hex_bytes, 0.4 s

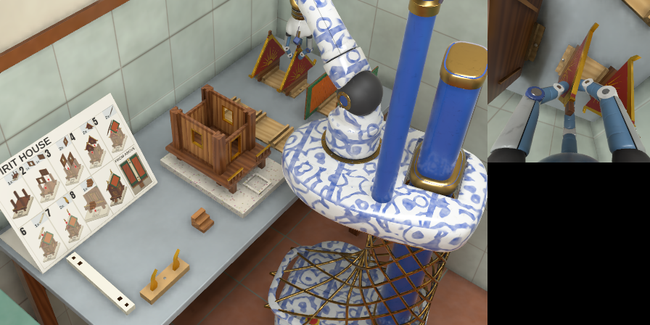R 178 1262 1748, 1 100 1, -76 0 64, 12, tips 0 -8 146, 13 10 148, -14 10 148. Base. Camera 1408, 0 71 70, 100 0 0

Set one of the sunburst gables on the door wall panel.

8977DB5C0800800800FFF800800800800800800800800800800800800
